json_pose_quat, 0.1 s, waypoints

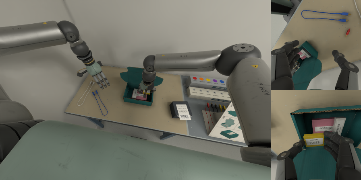R 521 7 113, 20 -1 -98, -2 100 -1, 53, tips 0 -40 145, 23 30 147, 0 31 147, -23 30 146. L 471 314 222, -4 -20 -98, 71 69 -17, 95, tips 0 57 145, 23 -55 147, 0 -55 146, -23 -55 146. Base. Head 11 56. Camera 125 16 702, 55 11 -83, 19 -98 0
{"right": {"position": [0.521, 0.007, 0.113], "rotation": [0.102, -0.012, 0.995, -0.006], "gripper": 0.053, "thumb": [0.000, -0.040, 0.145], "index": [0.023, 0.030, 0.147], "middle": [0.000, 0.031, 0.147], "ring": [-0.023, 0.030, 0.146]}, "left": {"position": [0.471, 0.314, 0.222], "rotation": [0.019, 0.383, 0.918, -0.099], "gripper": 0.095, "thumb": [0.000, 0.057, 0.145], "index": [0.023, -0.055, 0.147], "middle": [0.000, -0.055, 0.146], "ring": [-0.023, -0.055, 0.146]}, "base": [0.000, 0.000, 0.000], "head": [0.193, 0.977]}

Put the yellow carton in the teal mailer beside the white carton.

{"right": {"position": [0.519, 0.025, 0.065], "rotation": [0.105, -0.017, 0.994, -0.001], "gripper": 0.039, "thumb": [0.000, -0.032, 0.144], "index": [0.023, 0.027, 0.146], "middle": [0.000, 0.026, 0.146], "ring": [-0.023, 0.026, 0.146]}, "left": {"position": [0.471, 0.313, 0.223], "rotation": [0.019, 0.386, 0.917, -0.097], "thumb": [0.000, 0.058, 0.145], "middle": [0.000, -0.055, 0.147], "ring": [-0.023, -0.055, 0.147]}, "base": [0.000, 0.000, -0.001], "head": [0.196, 0.976]}
